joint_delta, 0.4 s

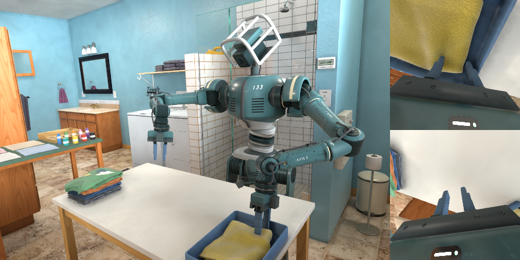R joints 86 62 -92 114 78 -80 13, 447 -265 1029, 18 1 -98, -64 76 -11, 28. L joints 52 47 -71 93 56 -74 135, 498 253 882, 19 1 -98, -98 0 -19, 50. Torso joints 494. Base. Camera 1231 593 1382, -76 -62 -20, -62 78 -5

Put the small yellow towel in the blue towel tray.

L484504499508456541517500 B500500500
